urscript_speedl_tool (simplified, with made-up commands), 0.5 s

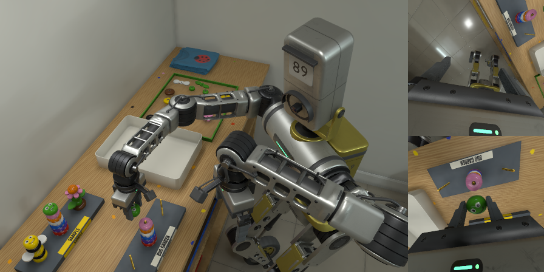R -210 887 610, 1 100 0, -36 0 -93, 44. L 63 669 447, 0 100 0, -33 0 95, 110. Base. Camera 1069, 0 69 73, 100 -1 0

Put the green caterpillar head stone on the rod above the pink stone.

right: speedl(in_tool([0.001, 0.005, 0.012, 0.00, 0.00, 0.00]), a=5)
right: rq_move(171)
left: speedl(in_tool([0.000, 0.000, 0.000, 0.00, 0.00, 0.00]), a=5)
left: rq_move(0)
set_base([0.000, 0.000, 0.000])
